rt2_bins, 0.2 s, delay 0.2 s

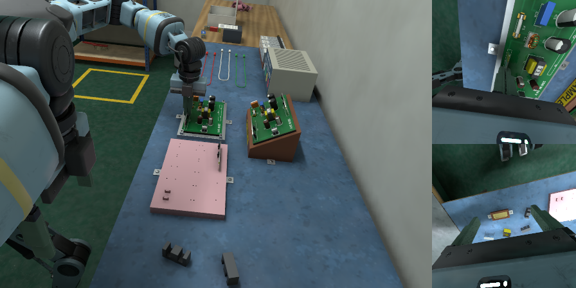R 317 -181 221, 0 0 -100, 0 100 0, 110. L 408 439 26, 0 -1 -100, 100 -1 0, 1. Base. Camera 499 -446 545, 2 81 -59, 99 5 9

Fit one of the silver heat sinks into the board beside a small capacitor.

0 128 128 128 128 128 128 0 128 128 127 128 128 128 255 128 128 128
